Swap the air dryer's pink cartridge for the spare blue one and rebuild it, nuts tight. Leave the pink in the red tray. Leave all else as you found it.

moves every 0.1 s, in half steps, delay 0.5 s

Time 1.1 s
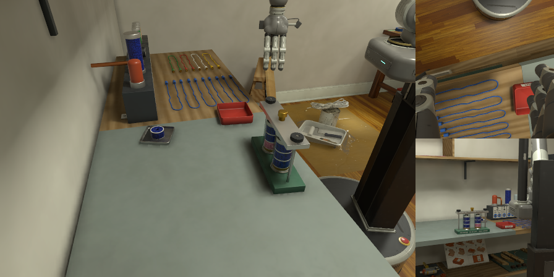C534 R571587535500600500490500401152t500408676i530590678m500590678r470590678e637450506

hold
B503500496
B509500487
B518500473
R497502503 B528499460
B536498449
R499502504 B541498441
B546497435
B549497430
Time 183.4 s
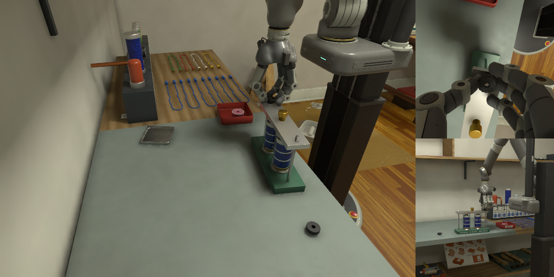C534 R551588440500600500596500526025t500478675i530514676m500526679r470515676e617450467

hold
Ri500499500m500484496r500499500
R500500500500500500500
hold
hold
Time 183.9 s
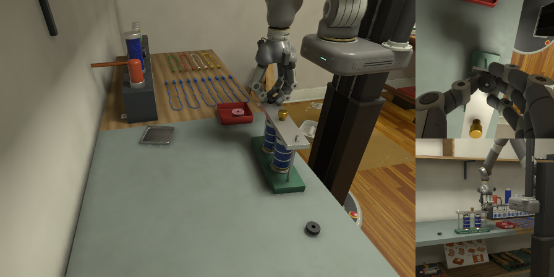C534 R551588440500600500597500526025t500478675i530514676m500527679r470515676e617450467

R501500502
Rt500509497m500488497
R501500504500498500500t500503499m500496499
R501502504501494502500t500499500i500501500m500501500r500501500e507502496
R501502504501484502500t500498500i500503500m500502500r500503500e512504491
R503502503500468500500t500497500i500504500m500503500r500504500e507502494
R501502502500436500500t500496500i500506501m500505500r500506501
R501500502500406500500t500490500i500513501m500508499r500512501
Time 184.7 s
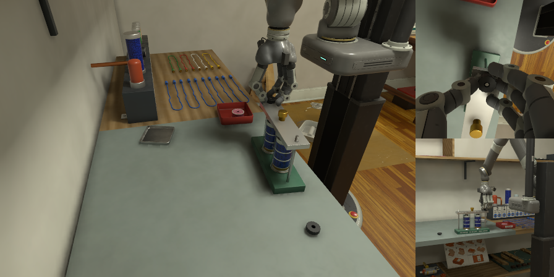C534 R551588440501600500597499526026t500478675i530513676m500527679r470514676e617450467

R501500502500394500500i500513502m500508499r500512502
R500500500500392500500t500495500i500510501m500505499r500509501
R501500498500394500500i500505501m500498500r500505501
R501498498498394501500m500496500
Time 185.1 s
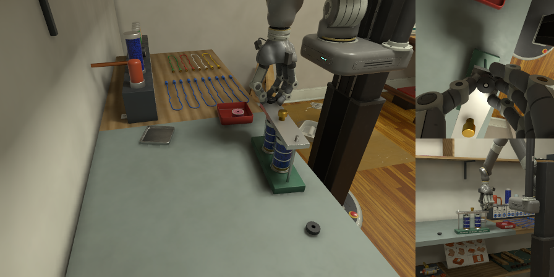C534 R551588441500600500590500544031t500474675i530516676m500529679r470517676e618450466

R500500500498392501500m500496500
R501500502500392500500i500501500
R501500502500394500500
R502498499499394498500r500501500
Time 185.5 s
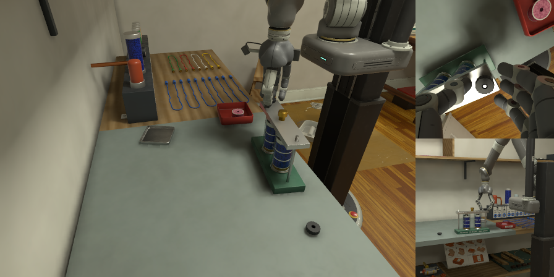C534 R552588441500600501531499595046t500466675i530529678m500536678r470529677e613448472

R502498501500394500500
R501500502500394500500
R501502502500394500500
R500500500500394500500
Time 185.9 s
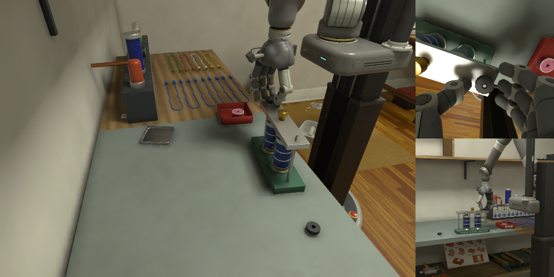C534 R552588441500600500451500587043t500466675i530531678m500532678r470531678e609446477

R499500502500396500500
R498500501500398500500
R500500500500400500500
R500498500500398500500
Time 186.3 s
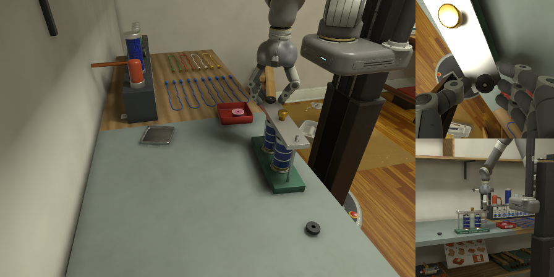C534 R552588441500600500403500523042t500466675i530531678m500532678r470531678e605446481

R501498502500398500500e493500506
R499500502502398499500
R500502500502400499500
R498500501500400500500
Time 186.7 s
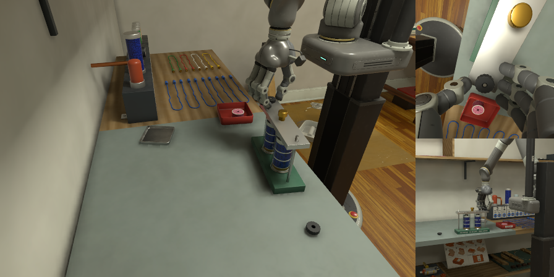C534 R552588441500600500415500447042t500466675i530531678m500532678r470531678e602445484

R498498501500398500500
R500500500500398500500
R500500500499426498500
R498500501500468500500
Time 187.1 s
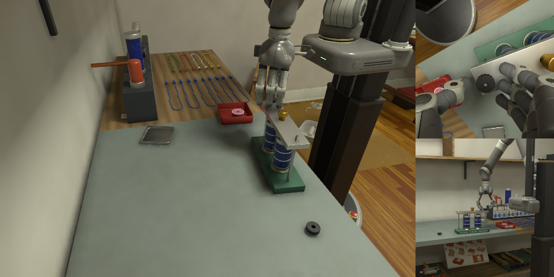C534 R552588441500600500478500402042t500466675i530531678m500532678r470531678e601445486

hold
hold
R500500500500504500500t500504500i500495500m500495500r500496500
R501500502500508500500t500511500i500488500m500488500r500489500
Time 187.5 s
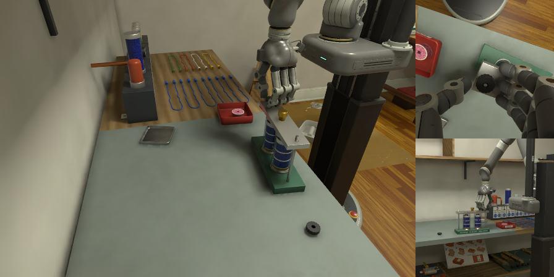C534 R552588441500600500551500414042t500466675i530531678m500532678r470531678e598445488

R501500502500518500500t500511500r500489500
R501500502500534500500t500501500i500500499m500500499r500501500
R499500502500566500500t500502498i500502499m500499498r500502499
R501500502500592500500t500507497i500500499m500495498r500499499
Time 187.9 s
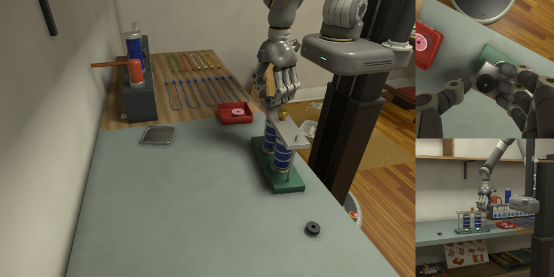C534 R551588441500600500557500418042t500466675i530531678m500532678r470531678e597445489

R502500499500602500500t500511496i500496499m500493498r500495498
R502500499500602500500t500509497
R502500499500602500500t500511497i500494499m500489498r500495499
R501500498500604500500
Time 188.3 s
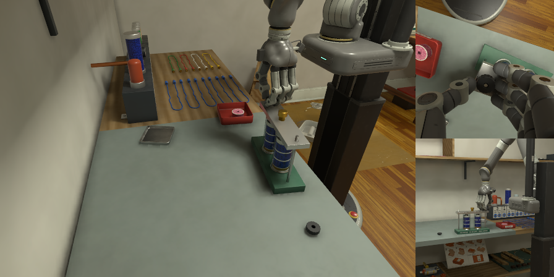C534 R552588441500600500538500408029t500474676i530523677m500527678r470524678e598445489

R501500498500604500500r500497500
R499500498500606500500t500512496i500498500m500488497r500497500e516502483
R499500496500606500500i500498500m500487497
R499500496500606500500
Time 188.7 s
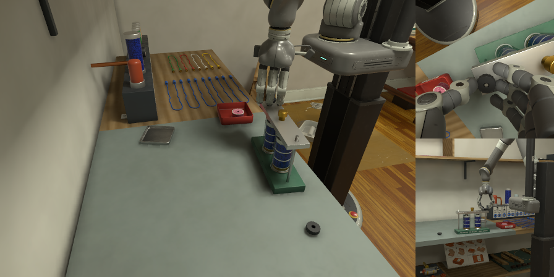C534 R552588441500600500463500407027t500476674i530520676m500527678r470521676e600445487

R497500497500604500500r500499500
R497500497500604500500i500499500
R497500497500606500500t500513496r500499500
R496500499500606500500
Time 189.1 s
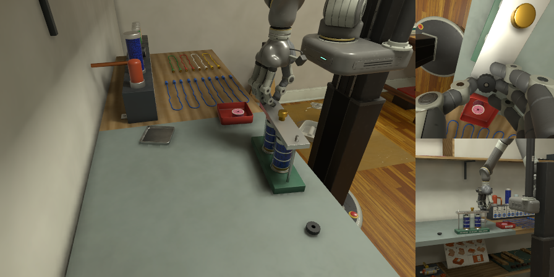C534 R552588441500600500407500463026t500477674i530516676m500527678r470517676e603445484

R496500499500606500500
R496500499500608500500
R496500501500610500500
R494500502500612500500i500499500m500486496e522508473
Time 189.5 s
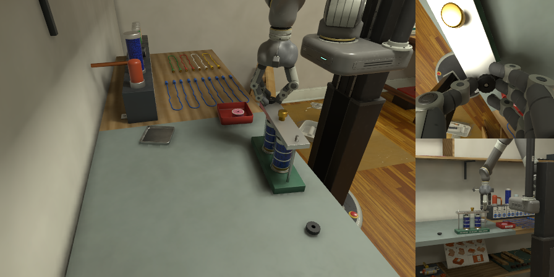C534 R553588441500600500409500541026t500477675i530515676m500527679r470516676e606446481

R494500502502612499500
R497500503502610499500
R497500503501596502500t500513496m500485496r500499500
R499500502501556502500
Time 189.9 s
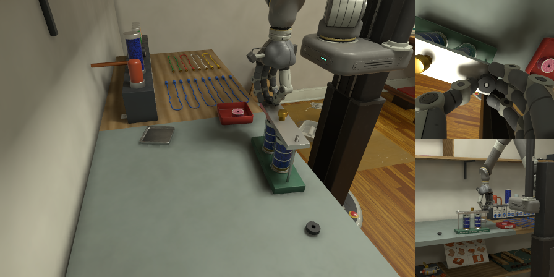C534 R552588440500600500468500595026t500477675i530514676m500527679r470515676e608446477

hold
hold
Rt500510496m500486496
Rt500505499m500494499
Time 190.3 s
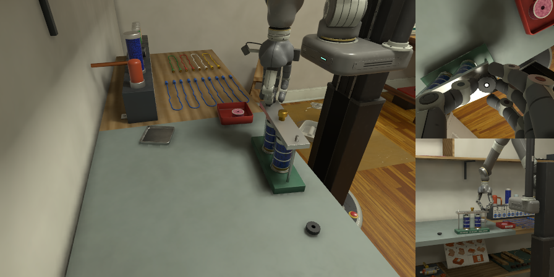C534 R552588440501600500549500587026t500478675i530514676m500527679r470515676e613448472

Rt500499500m500501500
R499500504t500498500i500502500m500502500r500502500
Rt500497500i500504500m500503500r500504500
Rt500497499i500505500m500504499r500505500
Rt500491499i500513501m500508499r500512501
Rt500491500i500513502m500505499r500512502
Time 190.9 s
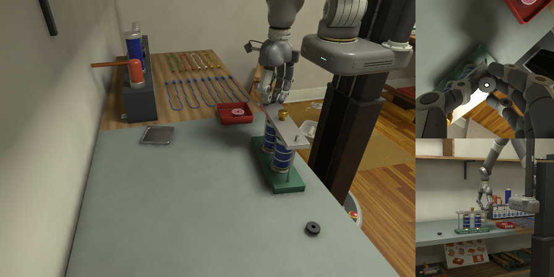C534 R551588440500600500562500578026t500478675i530514676m500527679r470514676e615449470

Rt500494501i500510502m500500499r500510502
Ri500506501m500497500r500506501
Rm500497500
hold
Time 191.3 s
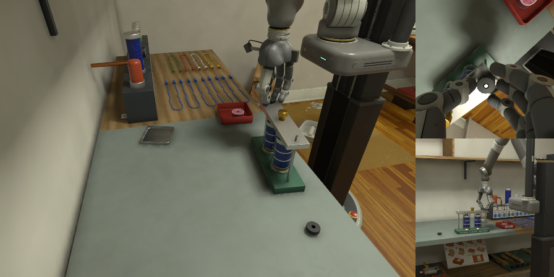C534 R551588441500600500562500578033t500474676i530517676m500530679r470517676e615449470

R500498500
R499482498500498500500
R501460498500492500500
R511450480500478500500
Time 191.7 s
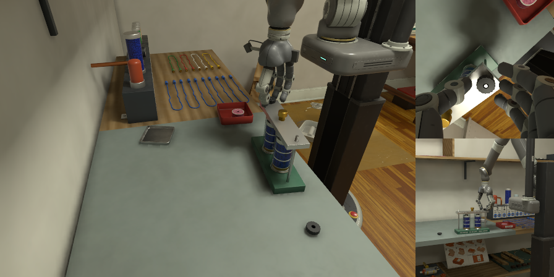C534 R551588441500600500562500578043t500466676i530530678m500533678r470530678e615449470

R523454454500462500500
R533470423500446500500
R540484396500434500500
R543496381502426499500
R539504376500424500500
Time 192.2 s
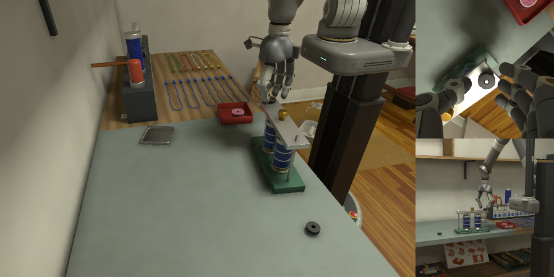C534 R551583440500600500560500580042t500466676i530531678m500532678r470531678e616447473

R532512373499424498500
R524514373498424499500
R515522372498424499500
R511528373498424499500
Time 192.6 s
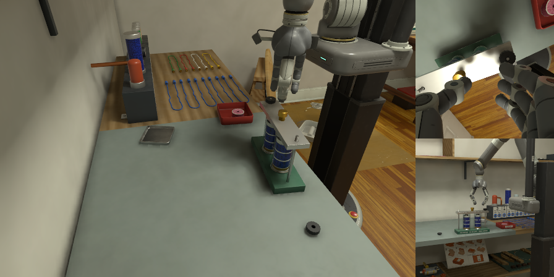C534 R558576424500600500525500597042t500466676i530531678m500532678r470531678e619446474

R504540377498424499500
R497552383498424501500
R492570392496424501500
R489586404496424499500
